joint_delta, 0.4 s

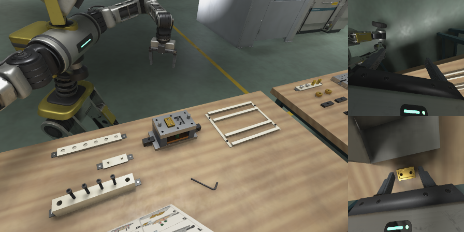R joints 93 102 -116 42 -58 76 83, 171 -744 29, 22 13 -97, 52 -85 0, 63. L joints 104 54 -96 118 100 -91 -28, 381 200 157, 0 0 -100, 100 -3 0, 106. Torso joints 410. Base. Camera 509 -646 627, -3 71 -70, 99 12 8

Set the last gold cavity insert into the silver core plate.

R496504510509491498506473 B500500500
